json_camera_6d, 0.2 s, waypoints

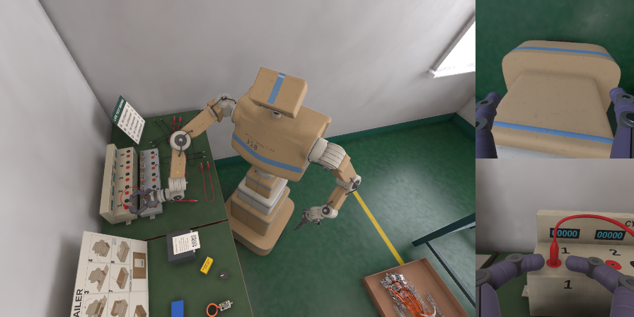R -525 222 1059, -96 25 -10, -26 -77 58, 22, tips 0 -19 130, 0 19 130. L 412 400 1453, -14 39 91, -51 76 -41, 126, tips 0 75 146, 0 -74 147. Base. Camera 1890, 2 -61 -80
{"right": {"position": [-0.525, 0.222, 1.059], "rotation": [-0.065, -0.585, -0.808, -0.261, -0.772, 0.580], "gripper": 0.022, "thumb": [0.000, -0.019, 0.130], "index": [0.000, 0.019, 0.130]}, "left": {"position": [0.412, 0.400, 1.453], "rotation": [0.850, 0.518, -0.091, -0.507, 0.761, -0.405], "gripper": 0.126, "thumb": [0.000, 0.075, 0.146], "index": [0.000, -0.074, 0.147]}, "base": [0.000, 0.000, 0.000]}

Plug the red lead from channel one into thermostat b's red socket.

{"right": {"position": [-0.501, 0.212, 1.055], "rotation": [-0.210, -0.548, -0.810, -0.253, -0.769, 0.587], "gripper": 0.022, "thumb": [0.000, -0.019, 0.130], "index": [0.000, 0.019, 0.130]}, "left": {"position": [0.412, 0.400, 1.453], "rotation": [0.850, 0.519, -0.091, -0.507, 0.760, -0.405], "gripper": 0.126, "thumb": [0.000, 0.075, 0.146], "index": [0.000, -0.074, 0.147]}, "base": [0.000, 0.000, 0.000]}
